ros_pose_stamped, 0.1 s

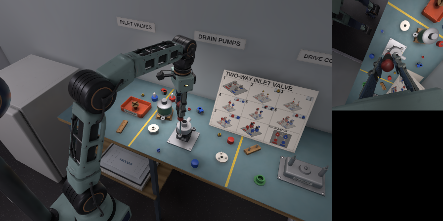R 480 -136 241, -2 1 -100, 73 68 -1, 33. Base. Camera -159 -410 868, 65 35 -68, 45 -89 -2
pose: {position: {x: 0.4799, y: -0.1364, z: 0.2410}, orientation: {x: -0.401, y: -0.916, z: 0.000, w: 0.011}}
gripper: {position: 0.0327}
base: {forward: 0.0000, left: 0.0000, turn_left: 0.000}

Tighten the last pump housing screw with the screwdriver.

pose: {position: {x: 0.4805, y: -0.1356, z: 0.2380}, orientation: {x: -0.543, y: -0.840, z: -0.001, w: 0.011}}
gripper: {position: 0.0001}
base: {forward: -0.0001, left: 0.0000, turn_left: 0.000}
